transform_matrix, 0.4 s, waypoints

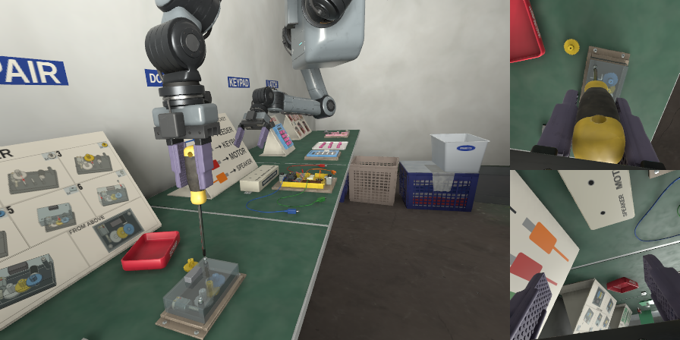R 291 49 160, 35 51 -79, -82 58 0, 94. L 398 596 194, 0 0 -100, -90 43 0, 36. Base. Camera 309 1042 320, -3 -97 -25, -100 5 -7
right matrix: -0.455 -0.817 0.354 0.291 -0.642 0.577 0.505 0.049 -0.617 0.003 -0.787 0.160; gripper: 0.094
left matrix: -0.430 -0.903 0.000 0.398 -0.903 0.430 0.001 0.596 -0.001 0.000 -1.000 0.194; gripper: 0.036
base: 0.000 0.000 0.000

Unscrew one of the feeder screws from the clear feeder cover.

right matrix: -0.455 -0.817 0.354 0.291 -0.642 0.577 0.506 0.049 -0.617 0.003 -0.787 0.160
left matrix: -0.465 -0.885 0.001 0.398 -0.885 0.465 0.000 0.596 0.000 0.000 -1.000 0.193; gripper: 0.000
